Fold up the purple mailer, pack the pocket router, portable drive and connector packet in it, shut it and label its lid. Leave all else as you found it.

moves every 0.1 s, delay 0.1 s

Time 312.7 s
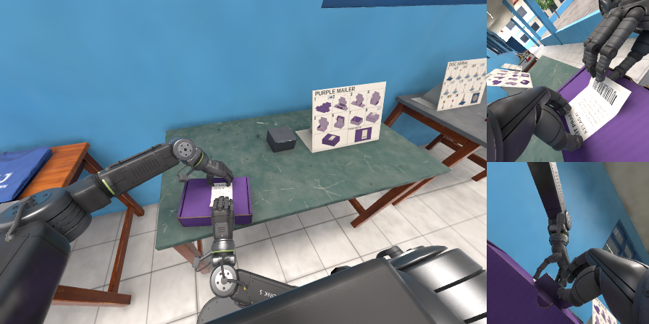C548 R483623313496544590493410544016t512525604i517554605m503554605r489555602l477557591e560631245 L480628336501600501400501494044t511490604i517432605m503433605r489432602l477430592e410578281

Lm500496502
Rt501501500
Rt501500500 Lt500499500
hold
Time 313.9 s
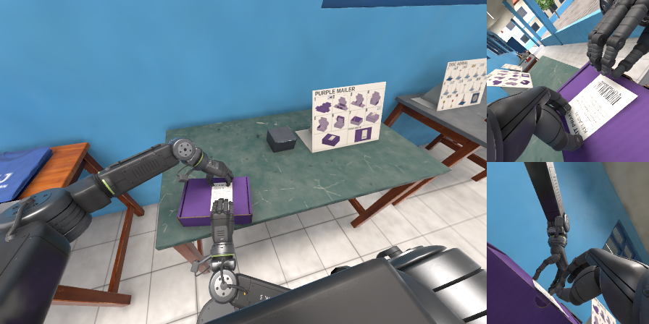C548 R483622309496544590493410544016t513525605i517554605m503554605r489555602l477557591e561631244 L480628336501600501400501494044t512489604i518432606m503433605r489432602l477430592e410578281

R501499497 Lm499494503
L500508500
Lt501499500e501499501
R501500500
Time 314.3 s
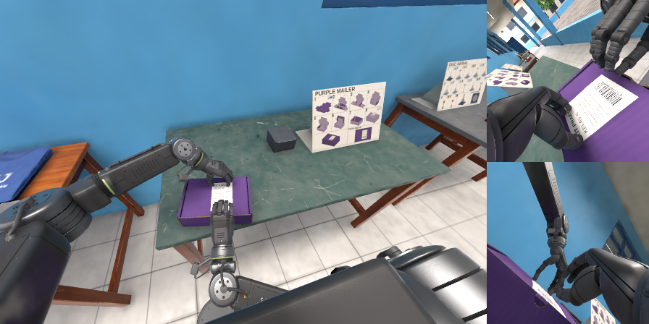C548 R483622309496544590493410544017t513524605i517554605m503554605r489555602l477557591e561631243 L480628336501600501400501494044t512489605i518433606m503433605r489432602l477430592e410577281

hold
Li500500499
Lt502498500
Lm499493502
hold
R501500502
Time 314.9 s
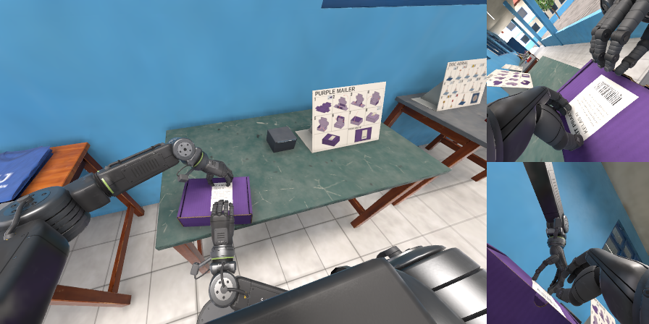C548 R483622309496544590493410544017t513524605i517554605m503554605r489555602l477557591e561631243 L480628336501600501400501494044t512489605i518433605m503433605r489432602l477430592e410577281

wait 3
Lm500493501
hold
hold
R522493500e518497490 L500506500t502499500
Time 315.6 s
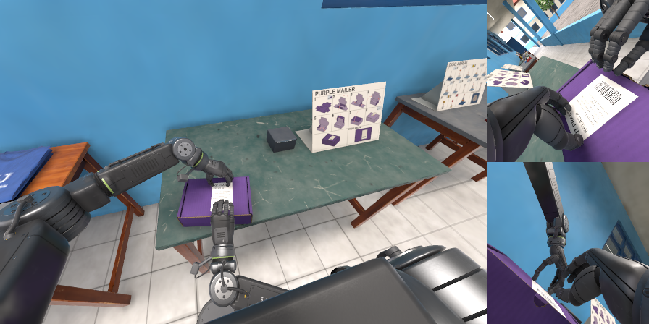C548 R483622309496544590493410544017t513524605i517554605m503554605r489555602l477557591e561631243 L480628336501600501400501494044t512489604i518433605m504432605r489432602l477430592e410576281

R544485501t500497500i500503500m500503500r500503500l500502500e538491482 L500505500m499493502
R563480504500498500500t500494500i500506500m500507500r500506500l500506500 L501503500t502499500i499500500
R570479509500495501500t500498500i500503500m500503500r500503500l500502500 L501502498m499494502
R572480514501491501500t500494500i500507500m500506500r500506500l500506500 L502501493t502500500
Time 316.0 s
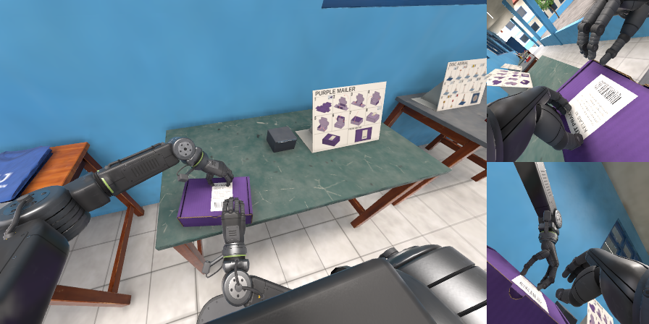C548 R496618310495545589493411544025t513521605i518558605m503558605r489559602l477560591e577627239 L480628336501600501400501494044t513488604i518433605m504432605r489432602l477430592e410576281

R572481518501488500500t500498500i500502500m500502500r500502500l500502500 L503502487
R571482520501487500500t500492500i500507500m500507500r500507500l500507500 L503502482
R567482520501487500500t500489500i500511500m500511500r500511500l500511500 L503502479t499501500
R547486514500491500500t500484500i500516500m500516500r500514501l500512500 L502502478m501498501
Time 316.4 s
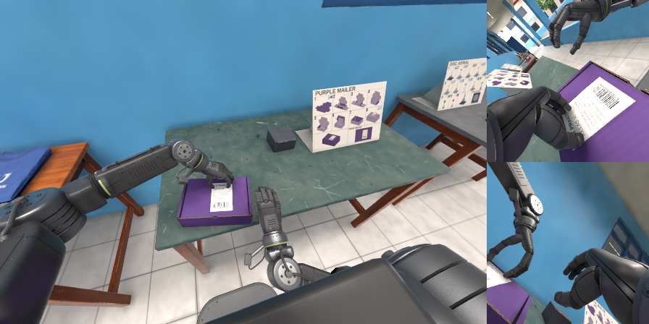C548 R521612316481544588487410542039t513514605i518565605m503565605r489566602l477568592e606608246 L481628331501600501400501493045t514488604i517433605m502428606r489432602l477430592e407576278

R525491508t500486500i500513500m500513500r500513500l500510499 L501502478t498501500
Ri500508500m500508500 L499502478m501501501
R502499500l500504499 L499502477m501502501
L499502477m501503500
